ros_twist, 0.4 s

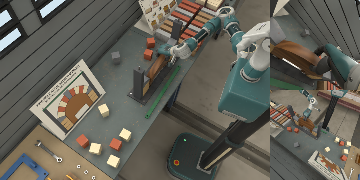R 491 -232 222, 10 -25 -96, 98 -13 14, 34, tips 15 22 124, 24 71 126, 6 71 125, -10 43 56, -22 41 51. Base. Camera 253 683 1369, 22 -46 -86, -90 -43 1

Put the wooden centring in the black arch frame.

twist: {linear: {x: 0.022, y: -0.003, z: -0.009}, angular: {x: 0.01, y: 0.12, z: 0.02}}
gripper: {position: 0.019}
thumb: {thumb_x: 0.000, thumb_y: 0.000, thumb_z: 0.000}
index: {index_x: 0.000, index_y: 0.000, index_z: 0.000}
middle: {middle_x: 0.000, middle_y: 0.000, middle_z: 0.000}
ring: {ring_x: 0.000, ring_y: 0.000, ring_z: 0.000}
little: {little_x: 0.000, little_y: 0.000, little_z: 0.000}
cmd_vel: {linear: {x: 0.000, y: 0.000}, angular: {z: 0.000}}
